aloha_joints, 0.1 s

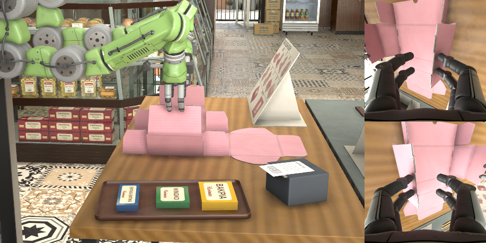R joints 4 -5 80 42 141 155 33, 528 -122 171, 1 42 -91, 0 91 42, 48, tips 18 -32 146, 18 32 146, -18 32 146, -18 -33 146. L joints 4 -7 87 33 87 -148 -23, 528 123 169, 0 -42 -91, 0 91 -42, 48, tips 18 32 146, 18 -32 147, -18 -32 147, -18 32 147. Torso joints 684. Base. Camera 651 -1790 571, -6 96 -27, 100 6 0
[0.071, -0.118, 1.515, 0.584, 1.525, -2.584, -0.399, 0.38, 0.018, 0.032, 0.146, 0.018, -0.032, 0.147, -0.018, -0.032, 0.147, -0.018, 0.032, 0.147, 0.066, -0.086, 1.395, 0.734, 2.466, 2.710, 0.567, 0.38, 0.018, -0.032, 0.146, 0.018, 0.032, 0.146, -0.018, 0.032, 0.146, -0.018, -0.033, 0.146, 0.684, 0.000, 0.000, 0.000]

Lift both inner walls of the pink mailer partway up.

[-0.028, -0.117, 1.498, 0.610, 1.467, -2.512, -0.364, 0.37, 0.018, 0.030, 0.147, 0.018, -0.031, 0.146, -0.018, -0.032, 0.147, -0.018, 0.032, 0.147, -0.032, -0.064, 1.316, 0.824, 2.498, 2.678, 0.700, 0.37, 0.018, -0.032, 0.147, 0.018, 0.032, 0.146, -0.018, 0.032, 0.146, -0.018, -0.031, 0.146, 0.684, 0.000, 0.000, 0.000]
